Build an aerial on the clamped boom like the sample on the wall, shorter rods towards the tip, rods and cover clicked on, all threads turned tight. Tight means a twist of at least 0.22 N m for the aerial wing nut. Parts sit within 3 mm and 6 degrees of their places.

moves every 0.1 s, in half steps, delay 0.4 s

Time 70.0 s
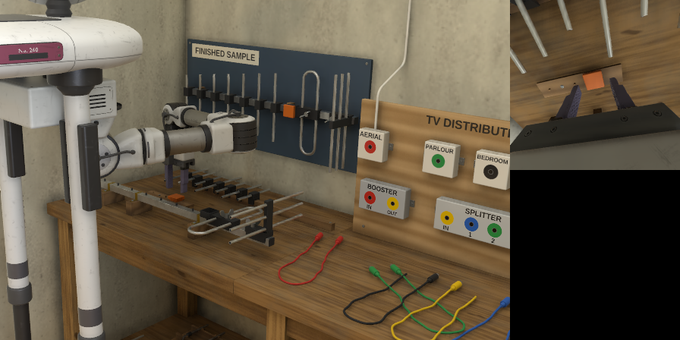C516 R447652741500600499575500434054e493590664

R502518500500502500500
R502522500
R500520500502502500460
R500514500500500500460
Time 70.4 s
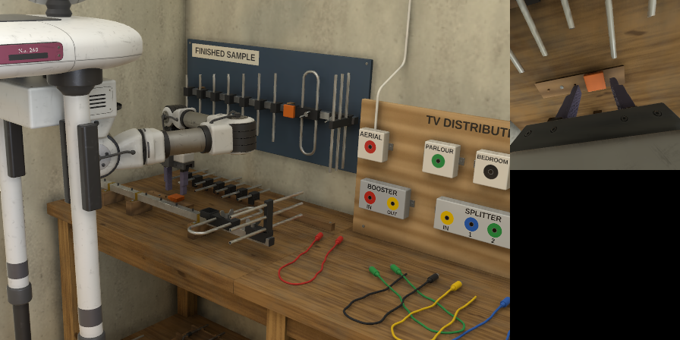C516 R447653741500600500576500435054e493590664

R500506500500500500460
R500502500500500500460
R500500500500500500462
hold
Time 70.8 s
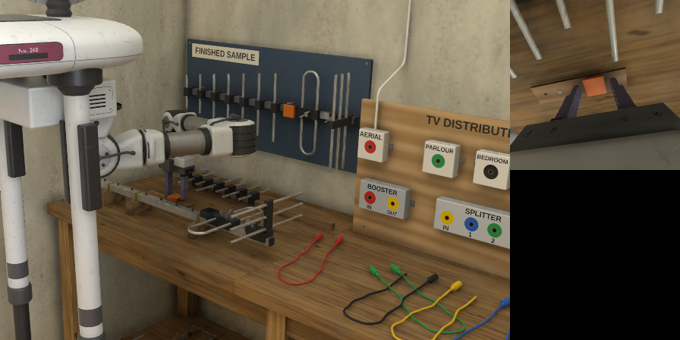C516 R447657741500600500575500434054e493592664

hold
hold
hold
R505484490
R510468477
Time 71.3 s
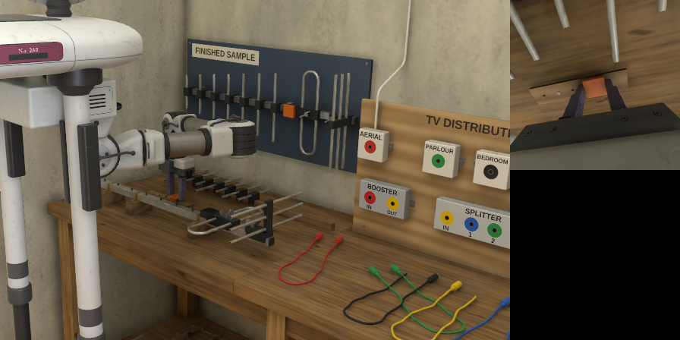C516 R447657741500600500575500434037e493592664

R521462452
R531464429
R536466415
R537470409
R537472407
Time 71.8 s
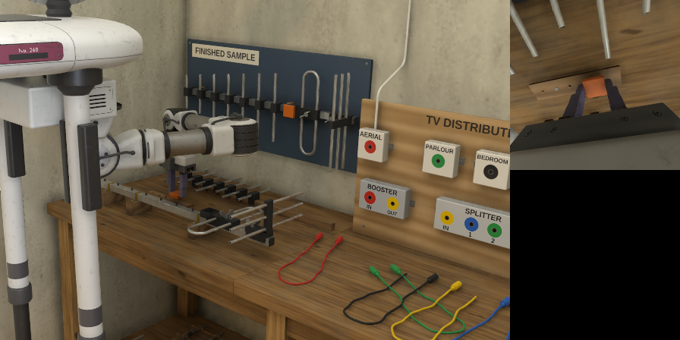C516 R449652736500600500575500434037e496589658

R539474407e516494397
R539474407
R539474407
R539472407
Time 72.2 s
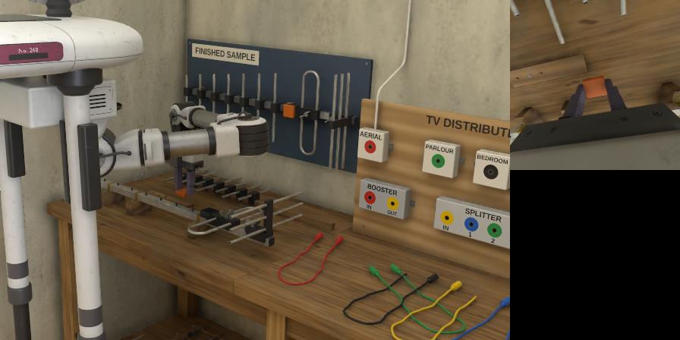C516 R457646717500600501575500434037e501585638

R541474407498502500500
R541474407
R539476409
R534482417
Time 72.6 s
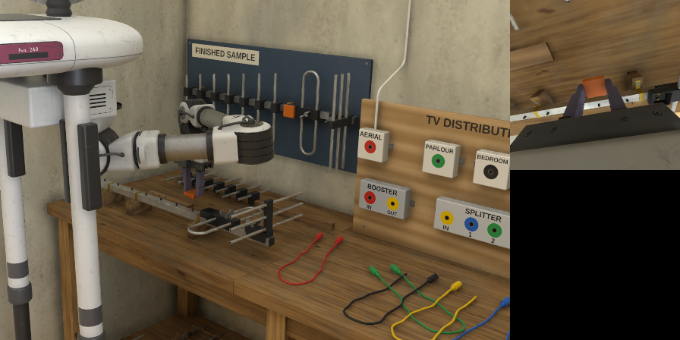C516 R465640697500600501575500434037e502584614

R529492428
R521506450
R513518469
R507514487
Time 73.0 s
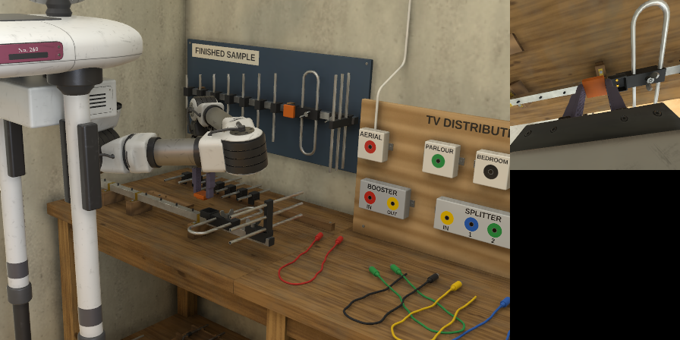C516 R473635678500600500575500434037e497583591

hold
hold
hold
R500512502
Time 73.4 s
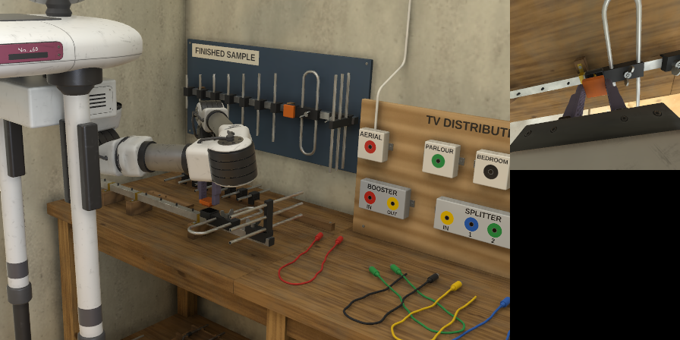C516 R477637670500600500575500434037e493585582

R500522504502502500500
R500526504
R500524502
R500522500
R500526502
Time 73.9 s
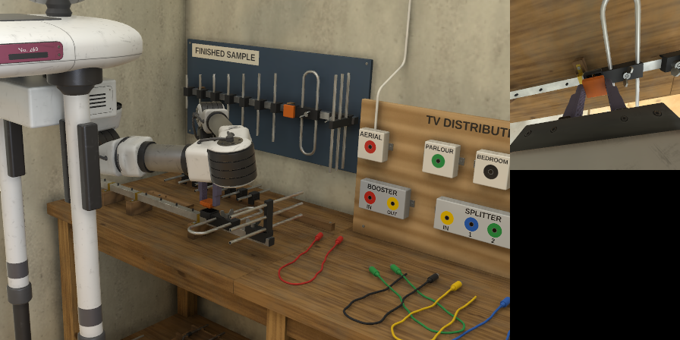C516 R477639670500600500575500433037e493586582

R500528502
hold
hold
R500520500
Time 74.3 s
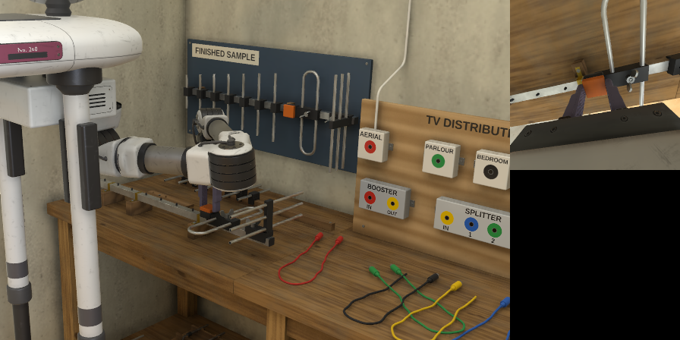C516 R477641670500600500574500433037e493587582

R500512500
R500508500
R500504502
R500502502
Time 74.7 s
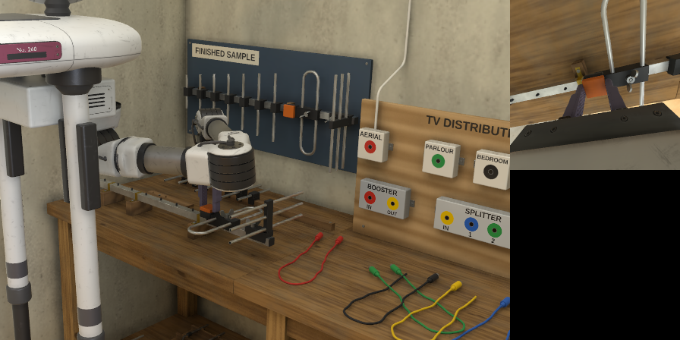C516 R477641670501600501574500433037e493588582

R500500502
hold
hold
R500502500
R500504500500500500512
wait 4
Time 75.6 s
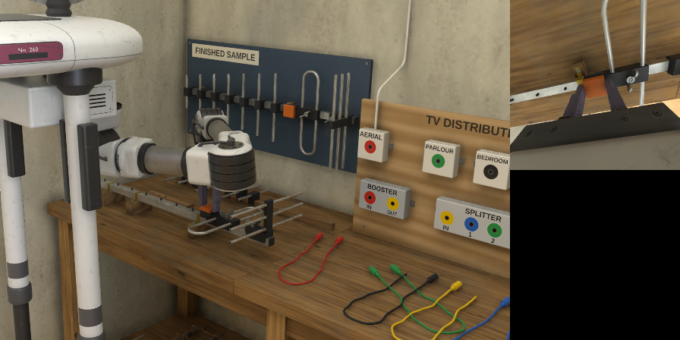C516 R477641670501600501574500433037e493587581

hold
R500498502
R500484504
R499470510
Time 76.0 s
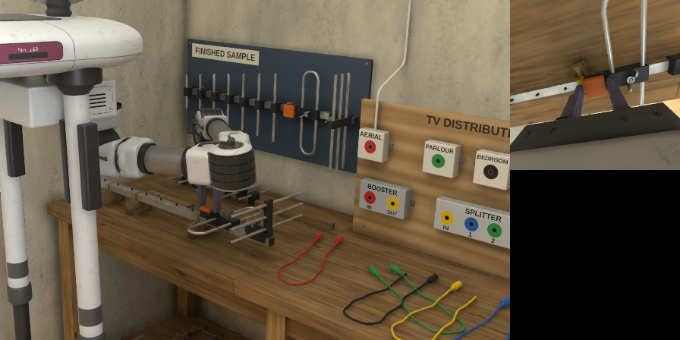C516 R477642670501600501574500433049e493588581

R501470534
R502482564500498500491
R501494591
R502504605
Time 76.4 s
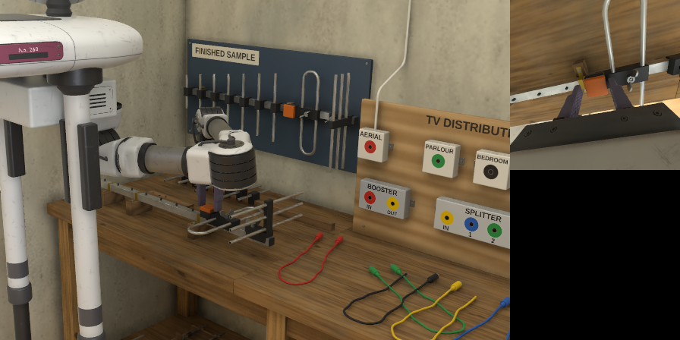C516 R477639671501600501574500433049e493586583

R501508611500500500500
R501508611
R501510611
R501510611
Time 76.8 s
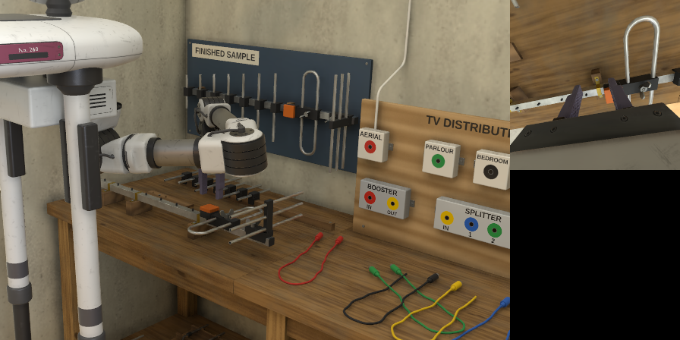C516 R477637689500600500575500433049e500583602

R501510611
R501510611
R501510611
R501510611
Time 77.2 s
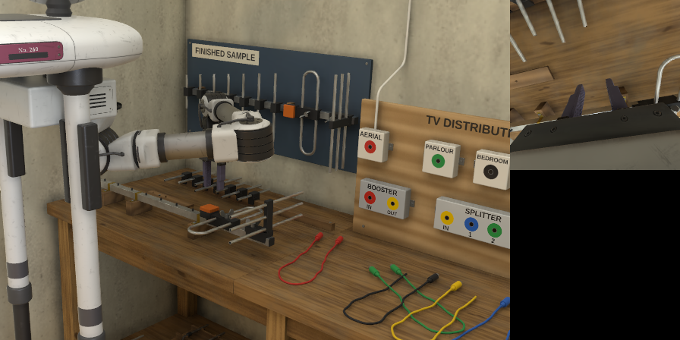C516 R477638712500600500575500433040e502583626

R503510611
R504512609
R502516601
R502520587500498498500
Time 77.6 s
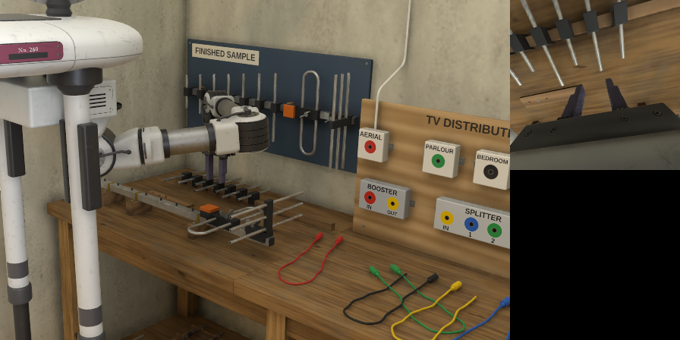C516 R478640736500600500575500433040e499584648

R502526562
R502530538
R502522516
hold
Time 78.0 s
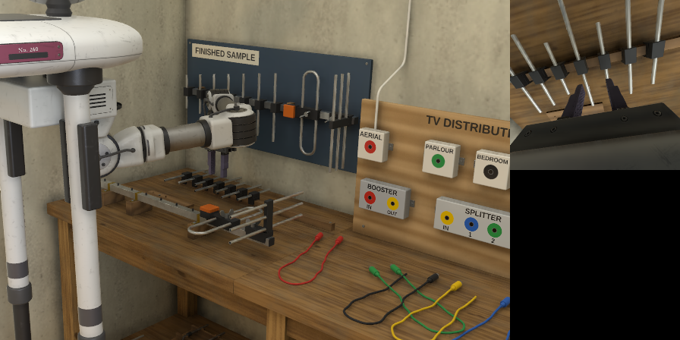C516 R478643757500600500575500434040e491586668

hold
R502500500
R502502500
R502514500500502502500
